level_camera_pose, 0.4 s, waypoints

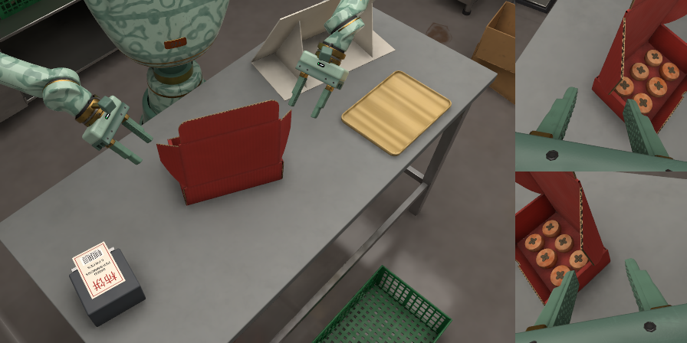R -265 918 732, 69 70 -19, -25 -1 -97, 54. L 109 918 857, -42 71 -56, -80 -1 59, 54. Base. Camera 1113, 0 81 59, 100 0 0
R434730433569570481475499403054 L527729464458571444420499559054 B500500500

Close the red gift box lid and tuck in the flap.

R434730426579562499501498400054 L531730459437561452438499579054
